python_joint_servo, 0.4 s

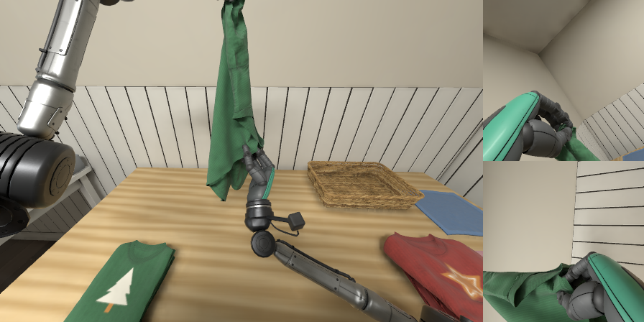R joints 39 27 -60 113 102 60 35, 514 -13 353, 47 54 70, 77 -64 -1, 0, tips 14 46 121, 19 56 125, 4 54 124, -12 51 121, -27 53 109. L joints 99 18 -27 61 117 -72 -33, 532 22 641, 8 -82 -57, -6 57 -82, 0, tips 18 -47 121, 24 -59 126, 5 -56 124, -12 -52 122, -27 -55 109. Torso joints 256. Base. Head 0 24. Camera 143 0 534, 86 0 -51, 0 -100 0
right.servo_j([0.681, 0.479, -1.054, 1.974, 1.774, 1.051, 0.603])
right.gripper.move(0.000)
right.move_thumb(0.014, 0.046, 0.121)
right.move_index(0.019, 0.056, 0.125)
right.move_middle(0.004, 0.054, 0.124)
right.move_ring(-0.012, 0.051, 0.121)
right.move_little(-0.027, 0.053, 0.109)
left.servo_j([1.730, 0.323, -0.475, 1.061, 2.034, -1.259, -0.584])
left.gripper.move(0.000)
left.move_thumb(0.018, -0.047, 0.121)
left.move_index(0.024, -0.059, 0.126)
left.move_middle(0.005, -0.056, 0.124)
left.move_ring(-0.012, -0.052, 0.122)
left.move_little(-0.027, -0.055, 0.109)
torso.move(0.256)
base.move(0.000, 0.000, 0.000)
head.move(-0.001, 0.421)

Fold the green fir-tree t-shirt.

right.servo_j([0.694, 0.485, -1.051, 1.972, 1.779, 1.028, 0.611])
right.move_thumb(0.019, 0.071, 0.108)
right.move_index(0.020, 0.038, 0.117)
right.move_middle(0.005, 0.047, 0.121)
right.move_ring(-0.012, 0.050, 0.121)
right.move_little(-0.027, 0.052, 0.109)
left.servo_j([1.725, 0.333, -0.481, 1.071, 2.014, -1.236, -0.575])
left.move_thumb(0.020, -0.071, 0.108)
left.move_index(0.020, -0.039, 0.117)
left.move_middle(0.005, -0.049, 0.121)
head.move(0.000, 0.423)
